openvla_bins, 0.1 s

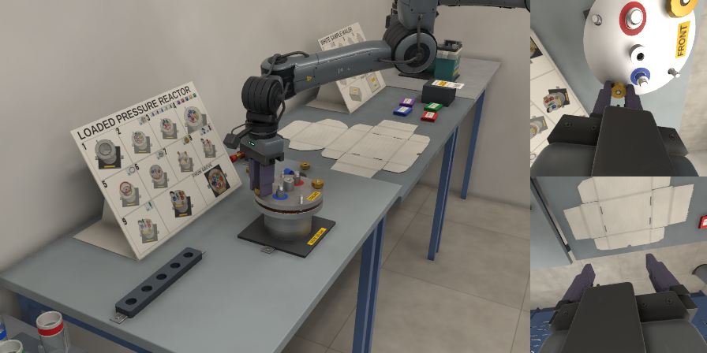R 396 -358 1716, -1 90 43, 46 -38 80, 94. L -9 23 1264, -1 90 43, 59 35 -73, 27. Base. Camera 1510, 1 -90 -43

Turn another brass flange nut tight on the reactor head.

128 128 128 128 128 128 255 128 128 128 127 150 138 1 128 128 128
